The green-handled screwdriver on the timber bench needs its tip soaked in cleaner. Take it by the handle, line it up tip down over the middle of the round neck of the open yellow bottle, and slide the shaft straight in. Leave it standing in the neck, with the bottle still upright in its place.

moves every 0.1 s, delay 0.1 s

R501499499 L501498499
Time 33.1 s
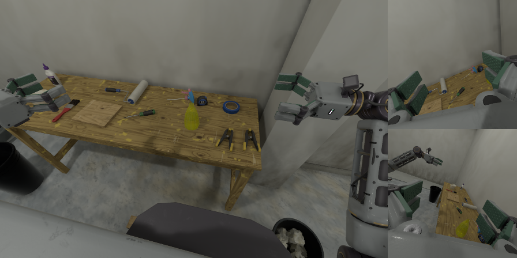C548 R556569342404507528528493596112e603630250 L397569352541507591591504458112e399630227

R501500498 L501500498
R500504498e500505501 L501504498e499506501
R500510498e500512501 L500510498e499512501
R500516499e500518502 L500516499e498518502
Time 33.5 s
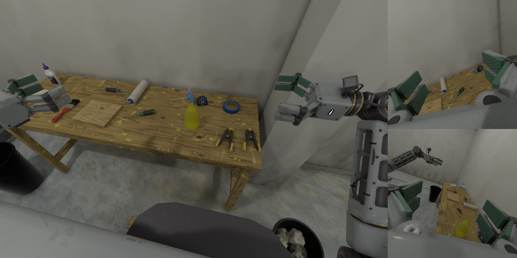C548 R556569342404507528528493596112e603630250 L397569352541507591591504458112e399630227

R501520499e500521501 L500520499e499521501
R501525499e499523499 L501524499e501523500
R501526499e499524498 L501525499e502524499
R501522498e500522500 L501522498e500522500
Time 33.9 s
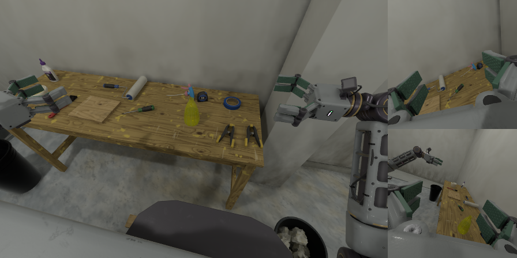C548 R556570342404507528528493596112e603630249 L397571352541507591591504458112e400631227

R500520498e500522501 L500520498e499522501
R500520498e500521501 L500519498e499522502
R500520499e500521501 L500520499e499521501
R501519499e501520502 L501519499e498520501
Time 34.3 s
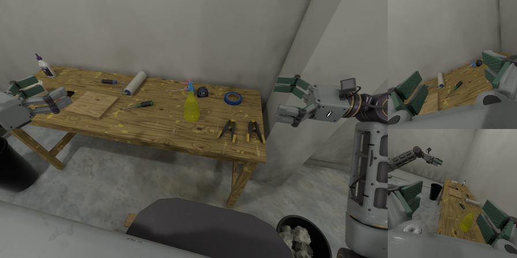C548 R556571342404507528528493596112e603631249 L397571352541507591591504458112e400631227

R501519499e500521502 L501519499e498521501
R501520499e500521501 L501519499e499521501
R500520499e500521500 L500520499e500521501
R500519498e500520501 L500518498e499520501
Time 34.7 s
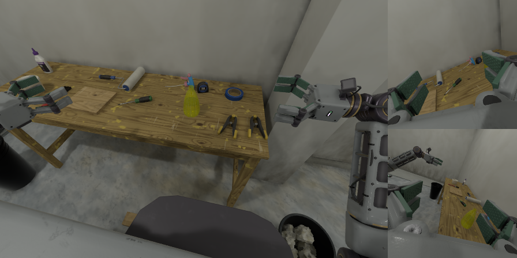C548 R556571342404507528528493596112e603630249 L397571352541507591591504458112e400631227

R500518498e500520501 L500517498e498520501
R501520499e500521501 L501519499e499521501
R501519499e501520502 L501519499e499521501
R501519499e500521501 L501519499e499521501
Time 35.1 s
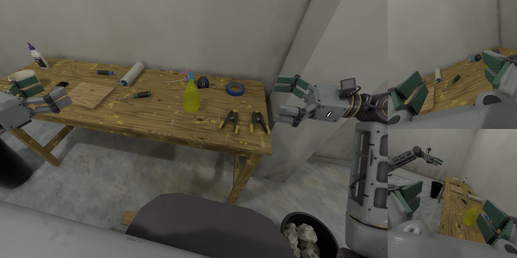C548 R556570342404507528528493596112e603630249 L397571352541507591591504458112e400631227

R500519499e500521501 L500519499e498521501
R500519499e500521501 L500519499e498521501
R500517499e501520503 L500516498e497520502
R501512498e501517504 L501512498e495518503
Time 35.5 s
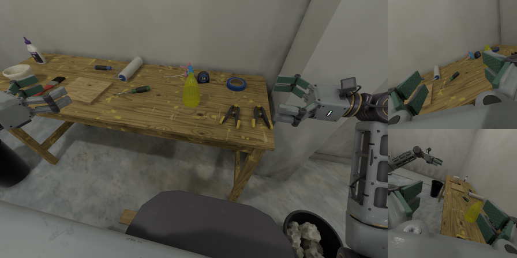C548 R556570342404507528528493596112e603630250 L397570352541507591591504458112e400631227

R501506498e501511503 L501506499e496511502
hold
hold
R500500499
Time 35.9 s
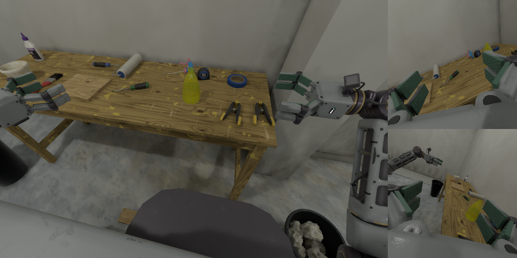C548 R556568342404507528528493596112e603630250 L397568352541507591591504458112e399630227

hold
hold
L504505510498502504460
L507510523496505507460
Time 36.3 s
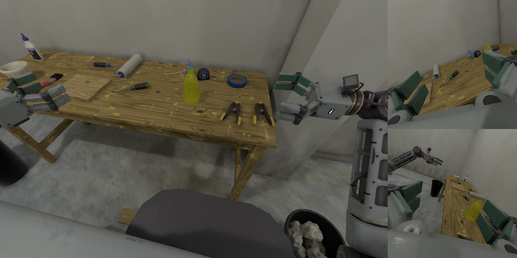C548 R556568342404507528528493596112e603630251 L397569353542508590590505457112e397630228

L511515537494508511460
L513518545492509513463
L513518548492509514500
L513516546492509514500
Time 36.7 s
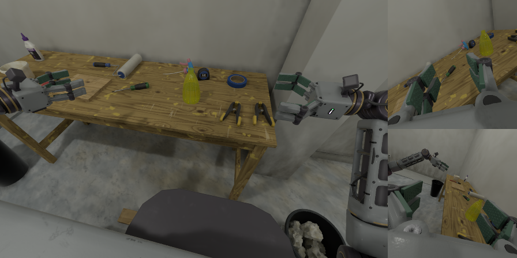C548 R556569342404507528528494596112e603630250 L402577371550525583582515445066e382621242

L513515546492509514500
L513515545492509513500e467459544
L512514542493508512500e473458542
L510512537494507511500e479460539
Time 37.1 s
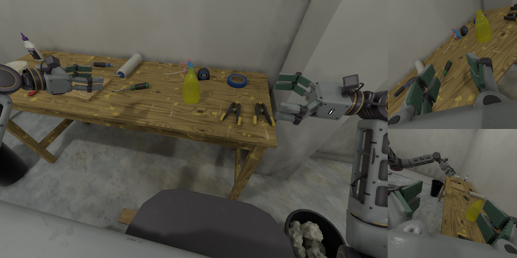C548 R556569342404507528528493596112e603630250 L407584391554544572571522433066e368605260

L509511533495506510500e485462536
L508510530495506509500
L506507523497505507500
L506505517498504506500e496475521
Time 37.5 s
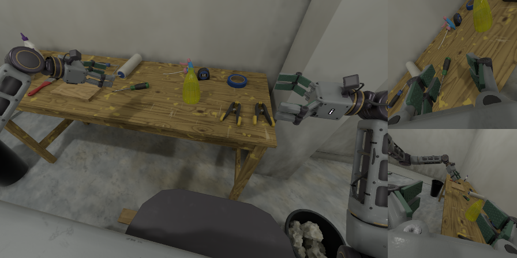C548 R556569342404507528528493596112e603630250 L410589403554556563562525425066e363591273

L506504515498503505500e496475519
L505504514498502505500e500481520
L504505514497502505500
L505504515497503504500
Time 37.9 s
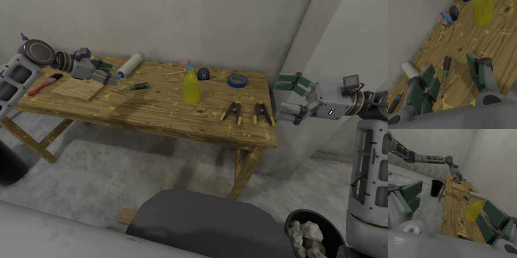C548 R556569342404507528528493596112e603630250 L411592410552562559557526422066e363583281

L506506517497504505500e520513529
L507508518497505506500e526517533
L508508520497505507500e529515535
L508508520497504507500e530511535
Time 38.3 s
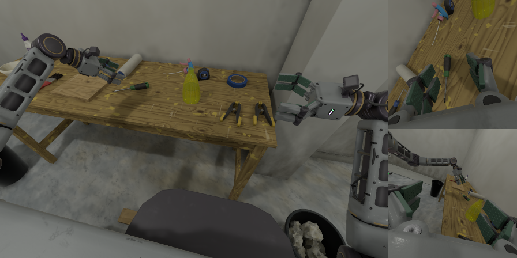C548 R556569341404507528528493596112e603630250 L413595418551569552549527417066e372588293

L509510522496505508500e534509537
L510513525495506509500e541505542
L511516529494507511500e548499545
L513518529494507512500e550492544
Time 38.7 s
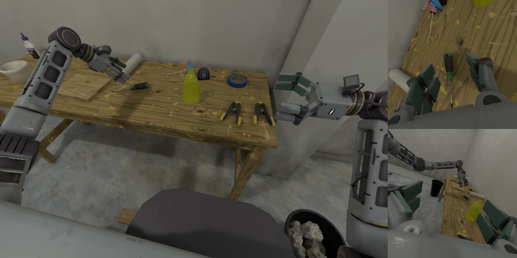C548 R556568341404507528528493596112e603630250 L416601429546578542538525411066e387590310

L513518527494507512500e548485539
L511517522495506511500e540480533
L508514516496505509500
L505509510497503506500
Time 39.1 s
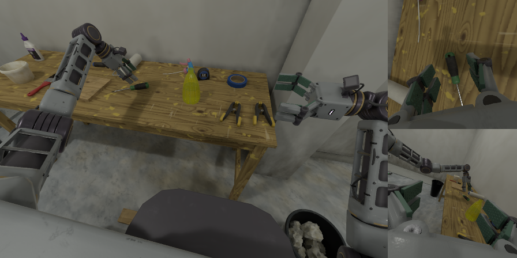C548 R556569341404507528528493596112e603630249 L421609439538587531526522406066e403583323

L502503504499501503500
hold
hold
hold
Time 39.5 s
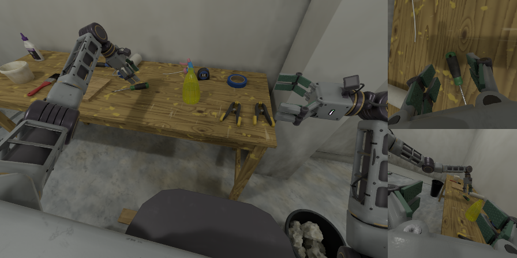C548 R556569341404507528528493596112e603630249 L421610441536589529524522405066e405581325

hold
hold
L501497498
hold
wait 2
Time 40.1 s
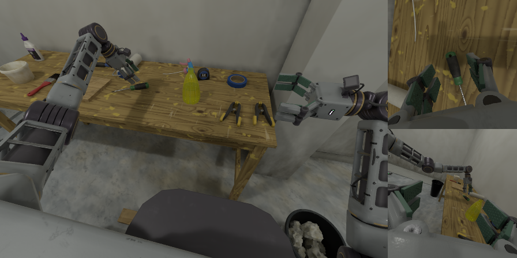C548 R556569341404507528528493596112e603630249 L421610440535589530525522406066e405581325

L504508501
L507519505499500500500
L510528508
L510528508499499501500
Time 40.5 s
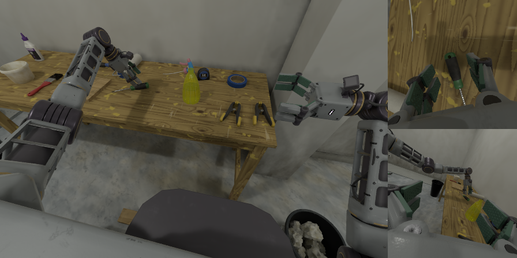C548 R556569341404507528528493596112e603630249 L423618443536589529524521405066e409581327

L509523506
L507515504
L505509502
L504506500
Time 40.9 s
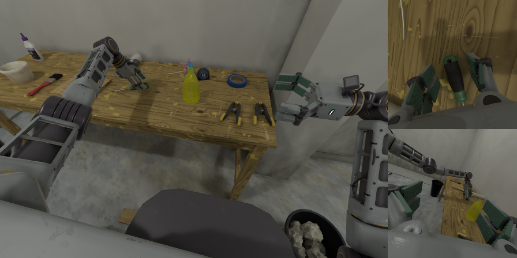C548 R556569341404507528528493596112e603630249 L426626446535589528525520405066e414580329

L502502499
hold
L501498498
L501498498500500500460
L501498498500500500460
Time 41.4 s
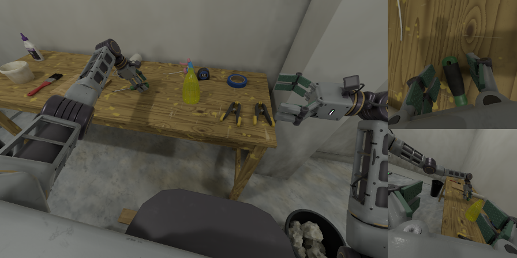C548 R556569341404507528528493596112e603630249 L426627446535589528525520405066e415580329

L501498498500500500460
L501498498500500500460
L501498498501500500462
L500498497
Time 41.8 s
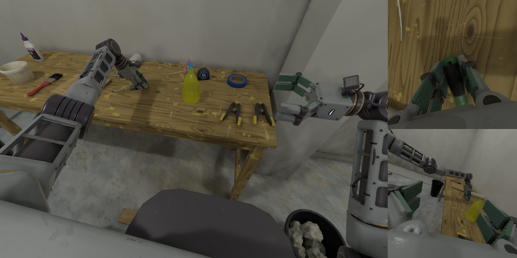C548 R556569341404507528528493596112e603630249 L427627446535589528525520405031e415580329

L500498497500500500500
hold
hold
hold
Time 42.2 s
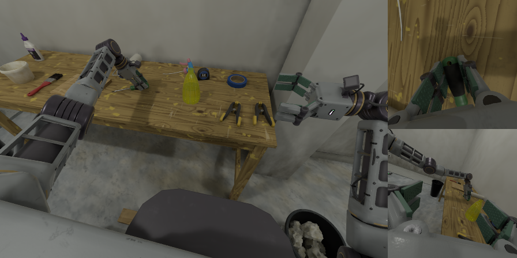C548 R556569341404507528528493596112e603630249 L427627446535589528525520405031e415580329

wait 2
L500497497
hold
L501497497
L501498497
hold
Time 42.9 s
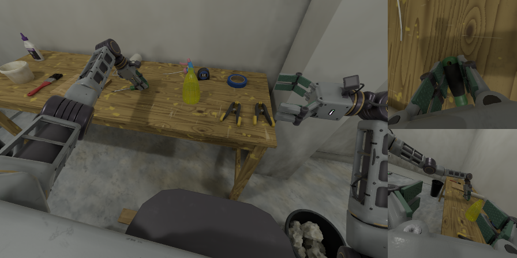C548 R556569341404507528528493596112e603630249 L427627446535589528525520405031e414580328

L500491498
L502479497500500499500
L505464496500501495500
L509452495500503490500
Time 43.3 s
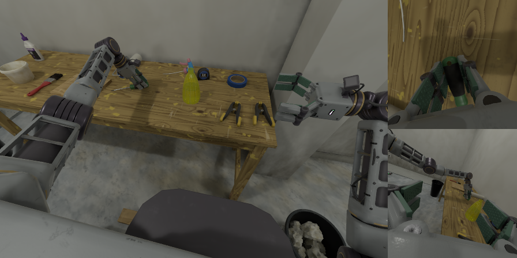C548 R556569341404507528528493596112e603630249 L427622445536589528525520405031e413579328

L513447494501504485500
L516449492501504483500
L517452491500504481500
L520452491500505481500
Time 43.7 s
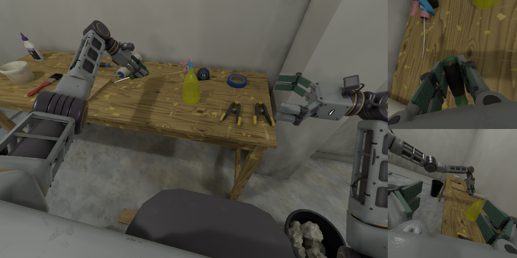C548 R556569341404507528528493596112e603630249 L432602444556579527524516404031e412575329

L522453490500505481500
L524452490501505481500
L524453489501505481500
L527453488500505481500e505495502
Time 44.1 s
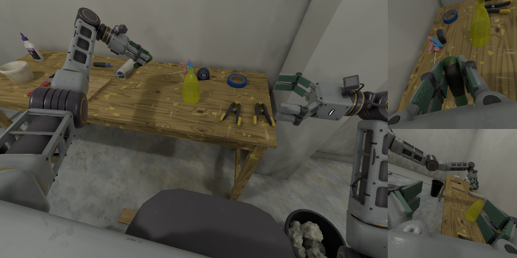C548 R556569341404507528528493596112e603630249 L441583441577560523521510403031e414572331

L528454487500505480500e507498502
L528456487500504481500e510502502
L530457487501504481500
L531461486500505481500
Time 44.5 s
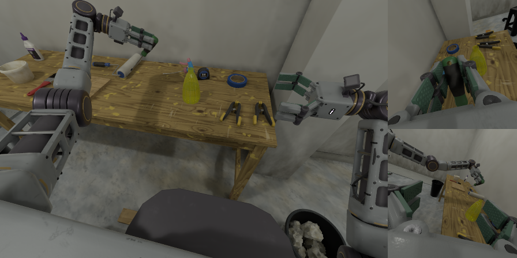C548 R556569341404507528528493596112e603630249 L453564436591537518517506402031e417575331

L532464486500505480500
L533465485501505480500
L533470485501505481500
L534473485500505481500
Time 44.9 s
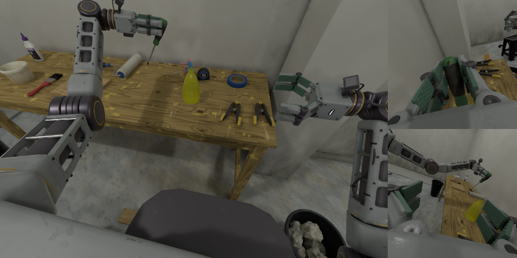C548 R556569341404507528528494596112e603630249 L466550431599510512511503401031e425581331

L535478485500504480500
L536483484500504480500
L535489484501504481500
L533494485501504483500
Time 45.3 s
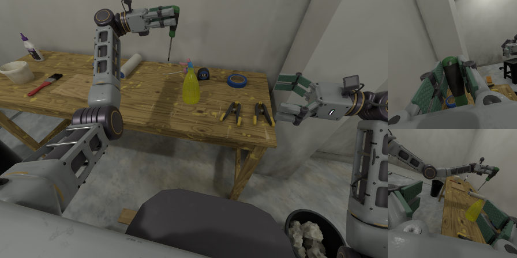C548 R556569341404507528528493596112e603630249 L480542426598482505506501400031e437590329

L527498488501504486500
L519499491500503490500
L511500494500502494500
L504500496
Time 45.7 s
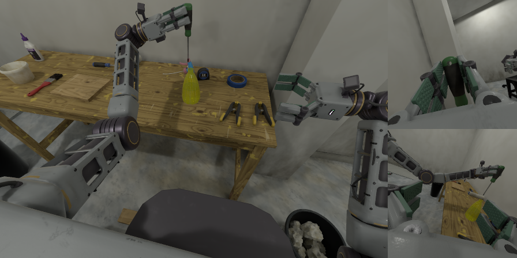C548 R556569341404507528528493596112e602630249 L491542422594465501501501400031e445596326

hold
hold
hold
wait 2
L499498499
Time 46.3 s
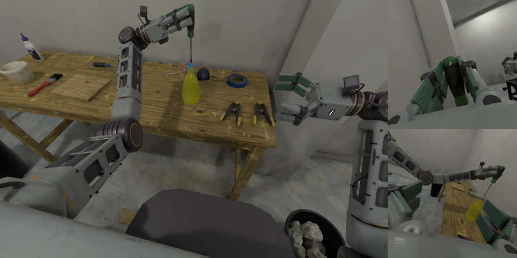C548 R556569341404507528528493596112e602630249 L491542421593464500501501400031e445596326

hold
L500498499
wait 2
L499505500499500500500
L498512500
L498515500
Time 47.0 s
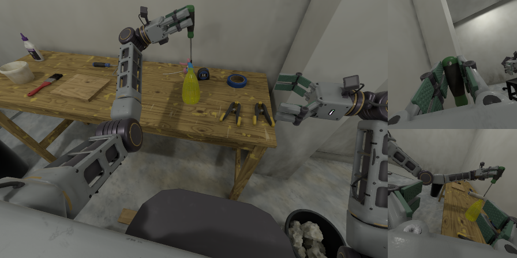C548 R556569341404507528528493596112e602630249 L491545422593464500501500400031e445596326

L499513499
L500513498
L500515498
L500519498
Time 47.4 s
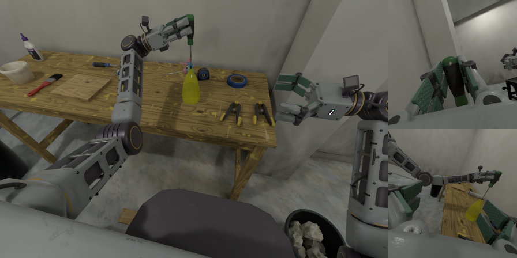C548 R556569341404507528528493596112e602630249 L491551422593464501501500400031e445599324

L499522498
L499525499
L500526499
L500526498
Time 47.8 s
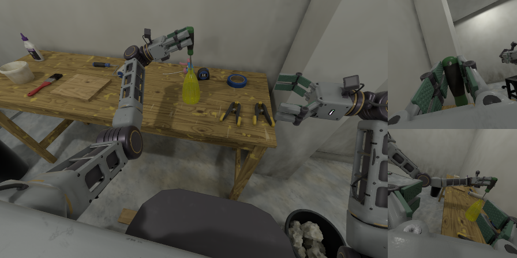C548 R556569341404507528528493596112e603630249 L491562422593464500501500400031e445601323

L500525498
L499521499
L499516499
L500511498
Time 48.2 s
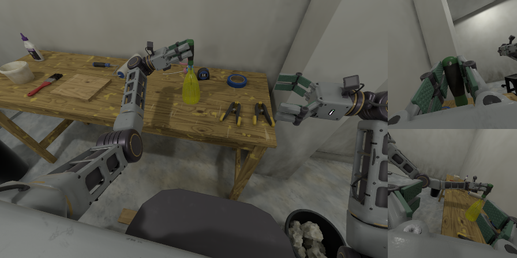C548 R556569341404507528528493596112e603630249 L491573422593464500501500400031e444603321

L500508498
L500505498
L500504499
hold
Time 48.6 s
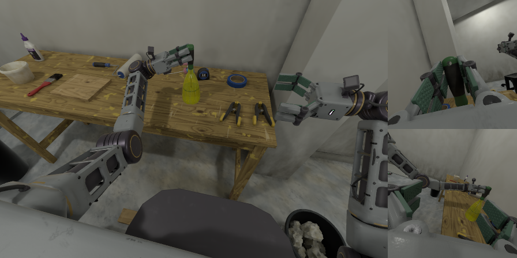C548 R556569341404507528528493596112e603630249 L491575422593464500501500400031e444604321

hold
L500499498
hold
L499499498500500500531
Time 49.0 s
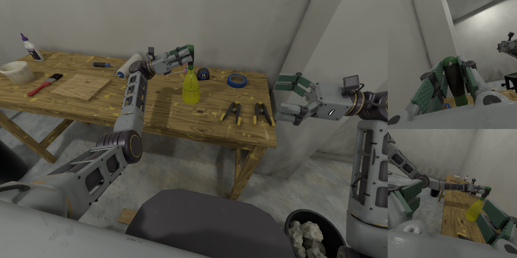C548 R556569341404507528528493596112e602630249 L491575422593464500501501400031e444604321

hold
hold
L500498499
L498498499500500500517
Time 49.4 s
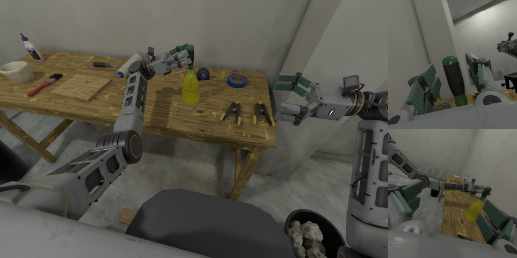C548 R556569341404507528528493596112e602630249 L491576422593464500501500400062e444604321

L489497499
L476496499
L463494499
L454491499
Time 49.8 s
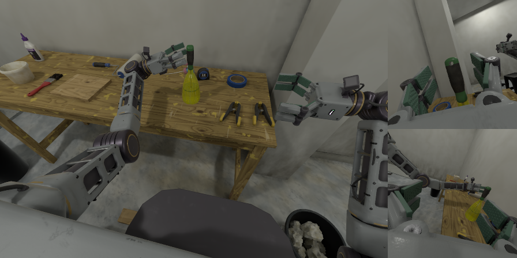C548 R556569341404507528528493596112e602630249 L482575422593464501501500400080e440604321

L454487499
L460486498500500500500
L472488498
L481491499
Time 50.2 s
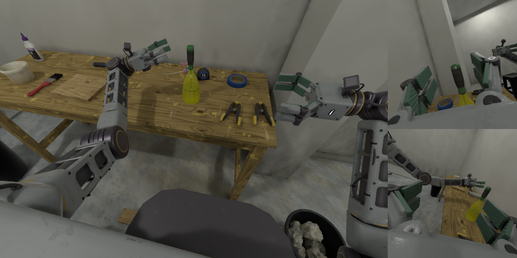C548 R556569341404507528528493596112e603630249 L465570422593464501501500400080e433601323

L492494499
hold
hold
hold
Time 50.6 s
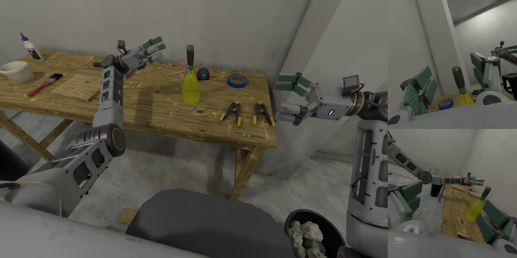C548 R556569341404507528528493596112e603630249 L463569422593464501501500400080e431600323

hold
hold
hold
hold
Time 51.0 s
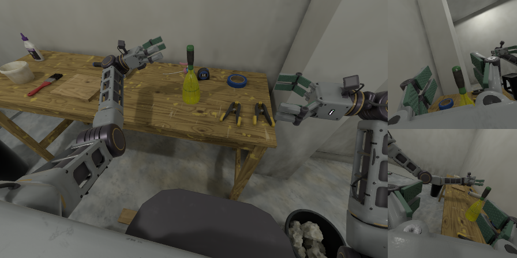C548 R556569341404507528528493596112e603630249 L463569422593464501501500400080e431600323

hold
hold
hold
hold
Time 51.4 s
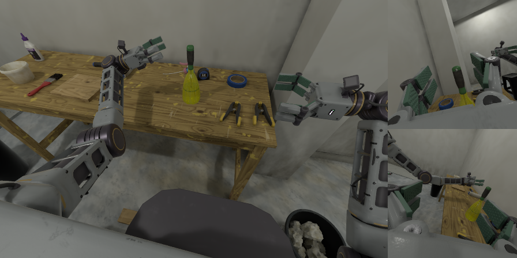C548 R556569341404507528528493596112e603630249 L463569422593464501501500400080e431600323

done
